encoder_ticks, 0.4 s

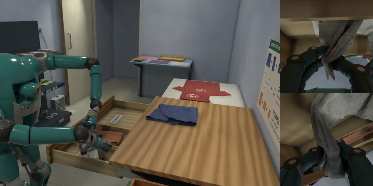R joints 69 35 -55 61 104 -52 -128, 604 -15 813, 13 73 -68, -87 41 28, 0, tips 0 -7 146, 12 4 147, -12 6 147. L joints 95 51 -117 96 29 18 -52, 463 9 814, 7 -83 -56, 99 0 11, 0, tips 0 8 146, 12 -4 147, -12 -4 147. Torso joints 460. Base. Camera 1058 -954 1476, -26 91 -33, 96 29 3
2838,2441,1426,2745,3236,1457,590,0,0,-7,146,12,4,147,-12,6,147,3133,2624,721,3141,2373,2257,1456,0,0,8,146,12,-4,147,-12,-4,147,460,0,0,2048

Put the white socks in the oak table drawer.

2838,2441,1426,2745,3236,1457,590,0,0,20,130,12,-19,135,-12,-16,136,3186,2595,667,3111,2414,2281,1576,0,0,-19,130,12,18,135,-12,18,135,460,0,0,2048
